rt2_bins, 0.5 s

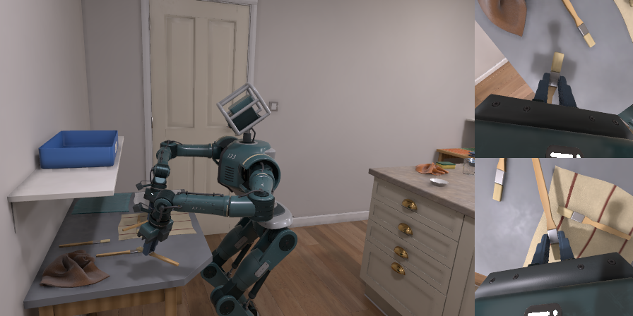R 473 57 824, 23 15 -96, 52 -86 -1, 19. L 506 361 846, 24 -29 -93, -77 -64 0, 19. Base. Camera 565 1397 1426, -32 -92 -24, -95 32 4

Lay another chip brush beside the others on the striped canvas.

0 136 97 128 129 128 192 223 128 128 128 128 128 128 223 128 128 128
